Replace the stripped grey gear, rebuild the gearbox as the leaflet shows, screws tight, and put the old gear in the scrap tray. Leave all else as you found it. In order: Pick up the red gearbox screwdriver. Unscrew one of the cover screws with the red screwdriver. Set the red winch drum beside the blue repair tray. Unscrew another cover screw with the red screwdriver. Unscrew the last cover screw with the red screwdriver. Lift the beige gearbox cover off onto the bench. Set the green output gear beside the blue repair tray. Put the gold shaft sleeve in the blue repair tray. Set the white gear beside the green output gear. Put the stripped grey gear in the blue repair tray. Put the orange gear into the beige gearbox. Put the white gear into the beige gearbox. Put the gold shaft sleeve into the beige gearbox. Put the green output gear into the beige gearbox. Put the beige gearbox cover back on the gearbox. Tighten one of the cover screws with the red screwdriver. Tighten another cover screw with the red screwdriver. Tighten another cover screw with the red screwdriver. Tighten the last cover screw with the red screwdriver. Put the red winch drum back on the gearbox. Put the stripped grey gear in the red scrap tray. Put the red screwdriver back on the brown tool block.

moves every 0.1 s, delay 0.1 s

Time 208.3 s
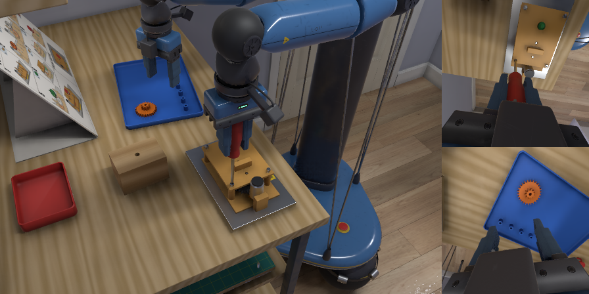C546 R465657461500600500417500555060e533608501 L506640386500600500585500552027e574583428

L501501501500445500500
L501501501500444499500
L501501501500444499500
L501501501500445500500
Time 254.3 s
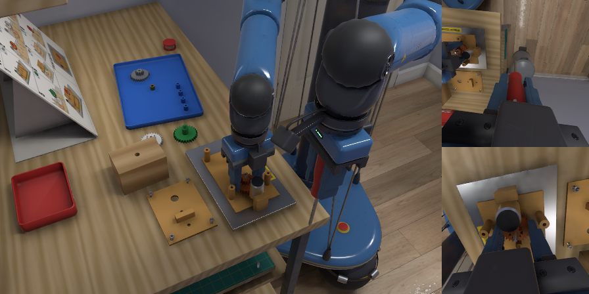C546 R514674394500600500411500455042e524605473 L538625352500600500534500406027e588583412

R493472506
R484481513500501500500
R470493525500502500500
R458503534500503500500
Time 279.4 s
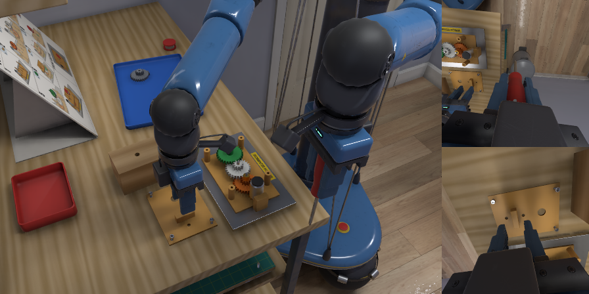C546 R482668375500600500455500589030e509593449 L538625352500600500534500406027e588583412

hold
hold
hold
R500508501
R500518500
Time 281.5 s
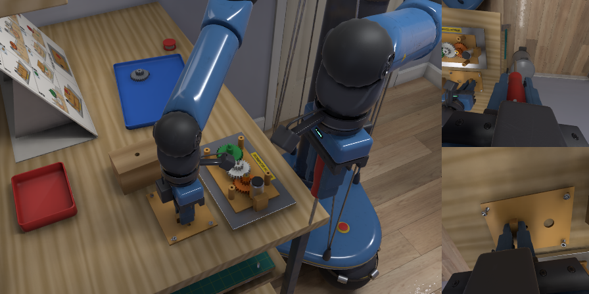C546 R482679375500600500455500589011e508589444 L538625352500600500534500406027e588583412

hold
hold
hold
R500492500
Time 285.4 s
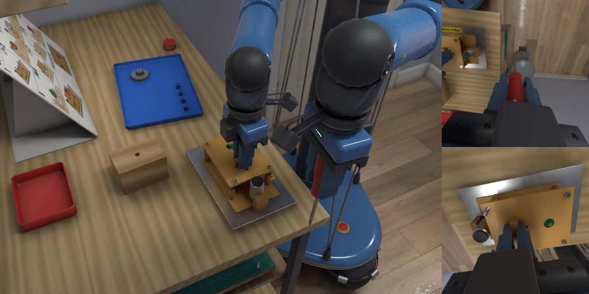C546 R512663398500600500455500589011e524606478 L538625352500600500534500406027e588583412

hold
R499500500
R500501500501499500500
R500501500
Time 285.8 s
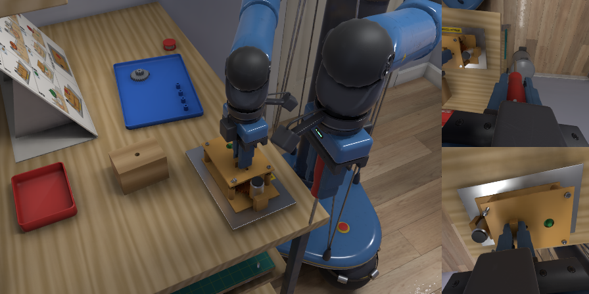C546 R512664399500600499455500589011e524607478 L538625352500600500534500406027e588583412

hold
hold
hold
hold
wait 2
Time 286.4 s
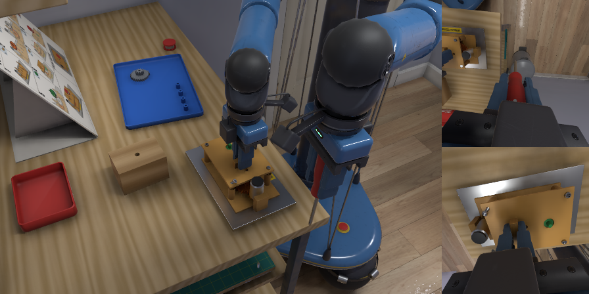C546 R511664399500600500455500589011e524606477 L538625352500600500534500406027e588583412

R500500501
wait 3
R501500501
R501501501
R500501500
hold
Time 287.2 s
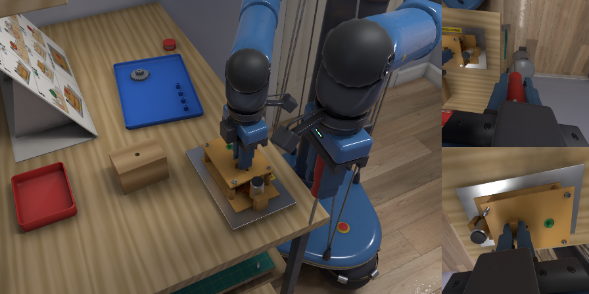C546 R512665399500600500455500589011e524606478 L538625352500600500534500406027e588583412

R500501500
R500502500
R500502500
R501503500
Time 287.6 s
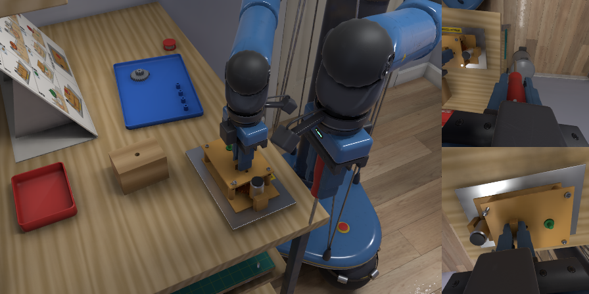C546 R512665399500600500455500589011e524606478 L538625352500600500534500406027e588583412

R501503501500501500500
hold
hold
R500500500
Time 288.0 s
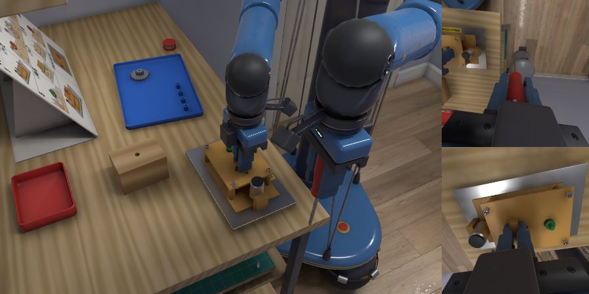C546 R512667399500600500455500589011e524606478 L538625352500600500534500406027e588583412

hold
hold
hold
R499500500
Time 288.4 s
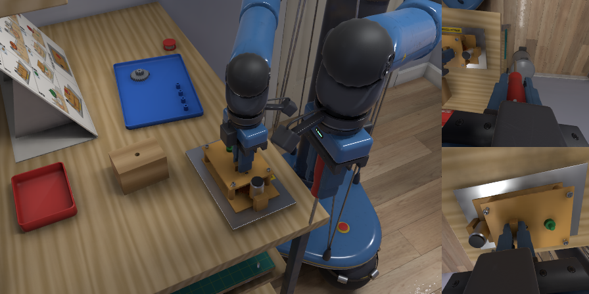C546 R512667399500600500455500590011e524606478 L538625352500600500534500406027e588583412

hold
R499500500
hold
hold
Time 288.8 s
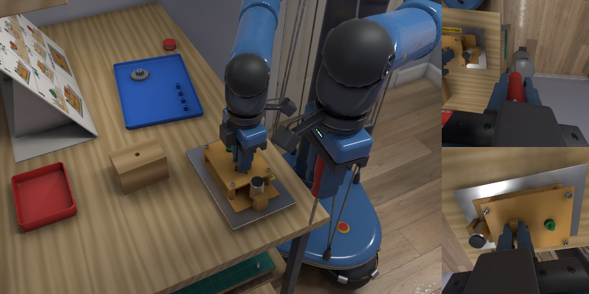C546 R511666399500600500455500590011e524606477 L538625352499600500534500406027e588583412

hold
R500500501
hold
hold
R501500501500500500519
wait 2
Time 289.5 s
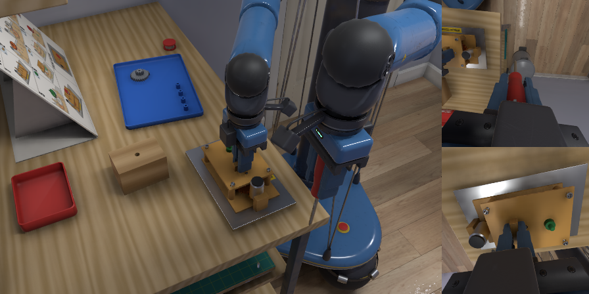C546 R512667399500600500455500590011e524606478 L538625352500600500534500406027e588583412

R500500500
hold
hold
R500493500
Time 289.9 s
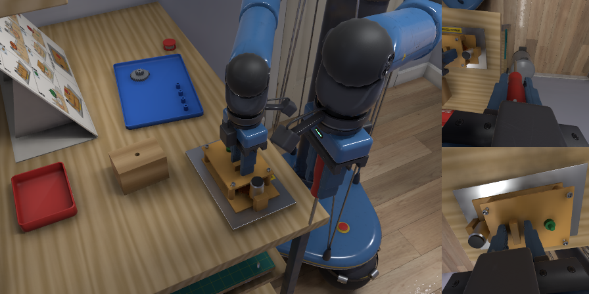C546 R512667399500600500455500590030e524606478 L538625352500600500534500406027e588583412

R500483500
R497479505 L496500505
R491480514 L487501515
R481488527 L477503526
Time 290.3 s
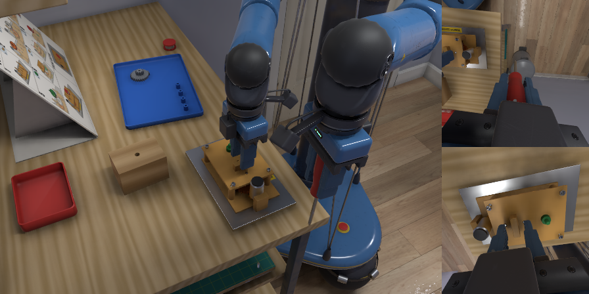C546 R511661399500600500455500590030e524607478 L537626353499600500534500406027e588583413

R470498541 L468504535
R464505550 L463505540500501500500
R463506553 L462506541
R463506553 L464506540
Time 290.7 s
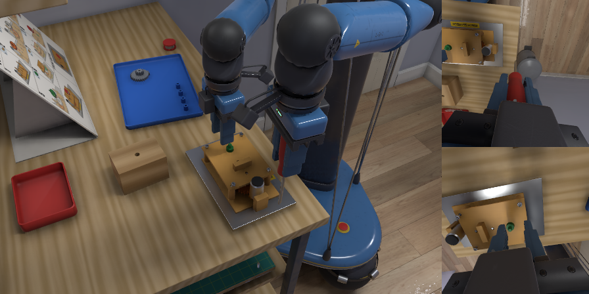C546 R499659416500600500455500590030e525608491 L524628367500600500534500406027e582584420

R463505552 L466505538
R463504552 L472509531
R462504552 L481515521
R462506552 L490516511
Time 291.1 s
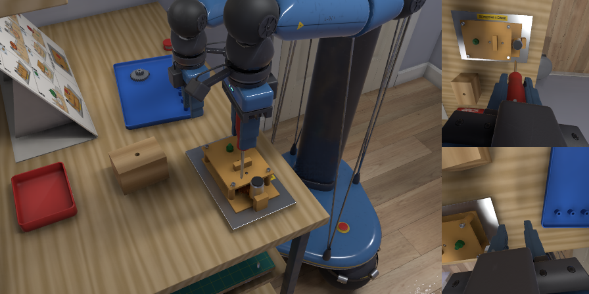C546 R482661439501600499455501589030e531608502 L509631383500600500533500406027e575583427

R462506553 L496512504500500500500
R463506554 L500507500
R466506555
R470506558
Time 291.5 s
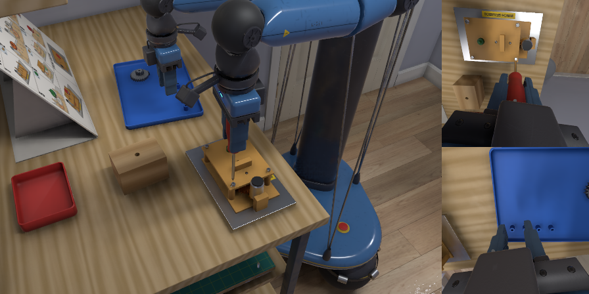C546 R466663462501600499455501589030e535608502 L506637386500600500533500406027e574583428

R475506561
R482506562
R490506564
R497506565
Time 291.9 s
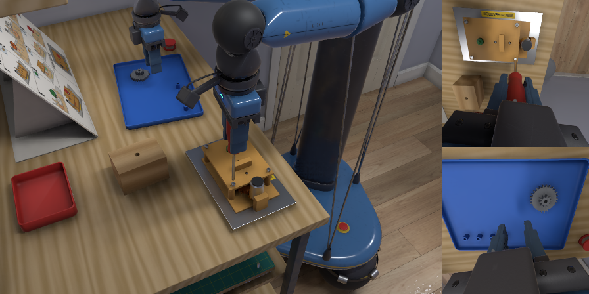C546 R455666489500600499455501590030e534608498 L506637386500600500533500406027e574583428

R504506565
R509506564
R513506563
R514505556
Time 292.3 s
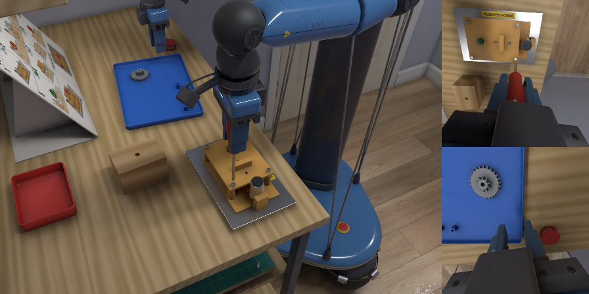C546 R456669517500600499455501589030e533608496 L507637386500600500533500406027e574583428

R511504543
R507503527
R503501512
L500500500
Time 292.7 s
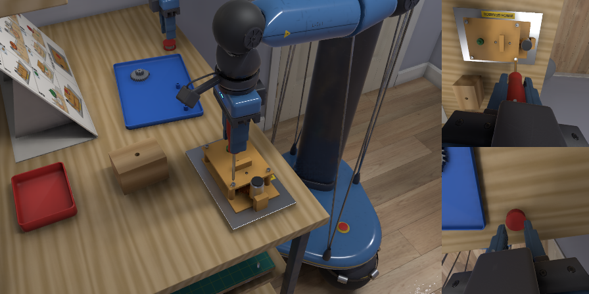C546 R461670536500600499455501590030e530609496 L507637386500600500533500406027e574583428

hold
hold
hold
hold
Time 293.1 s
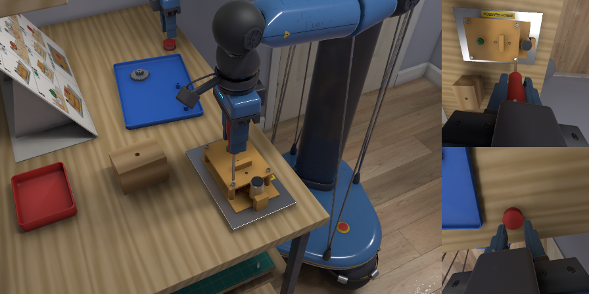C546 R461670537500600500455500590030e530609496 L506637386500600500533500406027e574583428

R499500500
hold
hold
hold
L500503500
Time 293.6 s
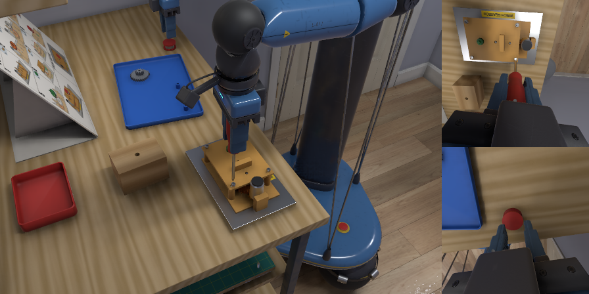C546 R461670537500600500455500590030e530609496 L506637386500600500533500406027e574583428

L500506500
L500505500
L500504500
L500503500
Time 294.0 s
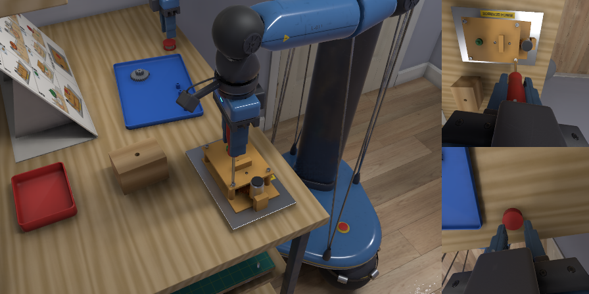C546 R461670537500600500455500590030e530609496 L506639386500600500533500406027e574583428

L499501501500501500500
L499502501500509500500
L499503500500521500500
L499503500501537500500
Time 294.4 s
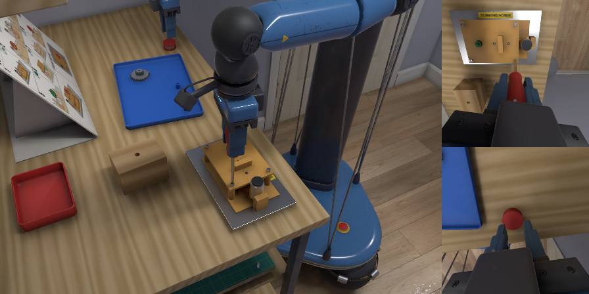C546 R461670537500600500455500590030e530609496 L506639386500600500523499403027e574583428

L500503500500550500500
L500503501500556500500
L500503501500557500500
L500503501500557500500
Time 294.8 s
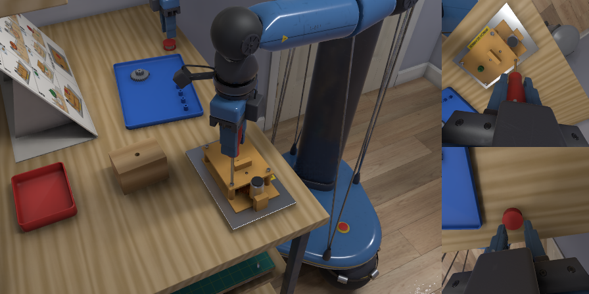C546 R461670537500600500455500590030e530609496 L506639386500600500450500413027e574582428

L500503501500557500500
L500503500501557500500
L500503500501557500500
L501503501500557500500
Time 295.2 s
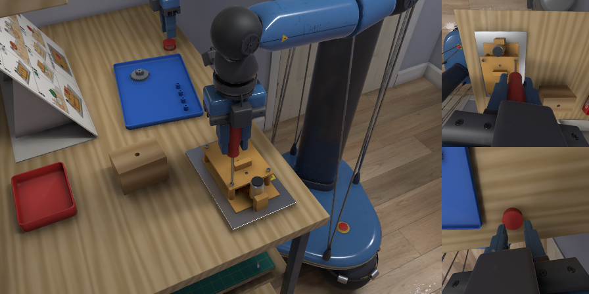C546 R461670537500600500455500590030e530609496 L506639386500600500402500482027e574582428

L501503501500558500500
L501503500501557500500
L501503500501557500500
L500503501500557500500
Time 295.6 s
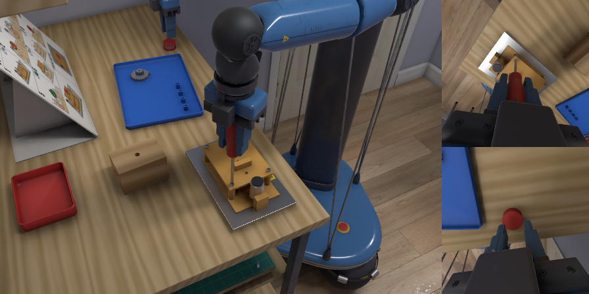C546 R461670537500600500455500590030e530609496 L506639386500600500423500564027e574583428

L500503501500557499500
L500503500500558499500
L501503500500557500500
L501503500500557500500
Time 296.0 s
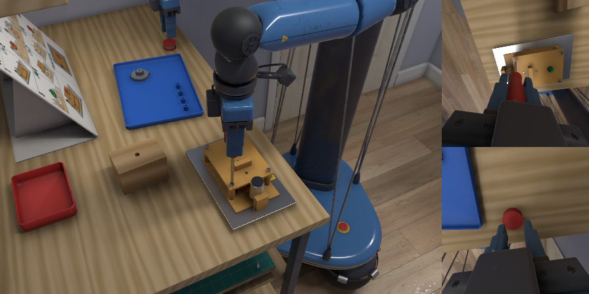C546 R461670537500600500455500590030e530609496 L506639386500600500501500600027e574582428

L500503500500557500500
L500503500500557500500
L500503500500557500500
L500503500500557500500
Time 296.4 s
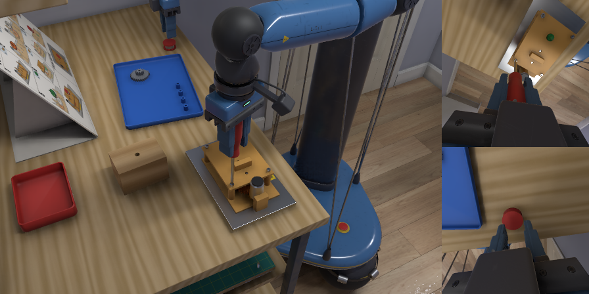C546 R461670537500600500455500590030e530609496 L506639386500600500577500564027e574583428

L500503500500557500500
L500503500500557500500
L500503500500558500500
L500503500500558500500
